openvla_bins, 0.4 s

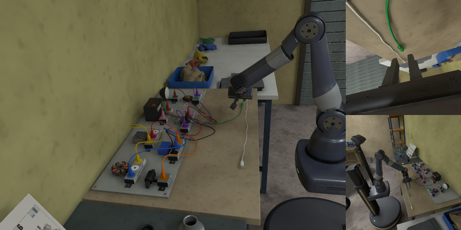R 342 -81 1417, 25 24 94, -96 -7 27, 21. Base. Camera 684, -11 -88 -46

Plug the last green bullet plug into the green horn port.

134 134 134 131 127 120 49 128 128 128
